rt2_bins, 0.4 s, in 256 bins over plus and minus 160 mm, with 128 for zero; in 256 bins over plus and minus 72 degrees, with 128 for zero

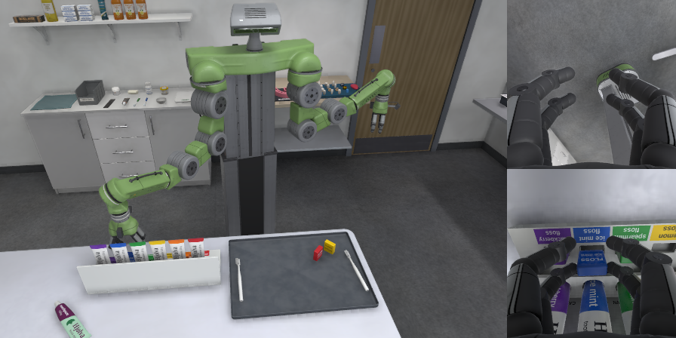R 403 -569 78, 3 -1 -100, 19 98 0, 35, tips 19 -26 147, 18 25 147, -18 27 147, -18 -26 146. L -15 647 188, 0 0 -100, 86 -51 0, 40, tips 18 28 147, 18 -28 147, -18 -28 146, -18 28 147. Base. Camera 1390 -365 1005, -81 21 -55, 26 97 -1

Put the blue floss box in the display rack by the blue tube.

0 127 128 113 128 126 129 181 128 127 128 128 129 128 128 128 128 128 128 129 128 128 128 128 128 128 174 128 128 128 128 128 128 128 128 128 128 128 128 128 128 128
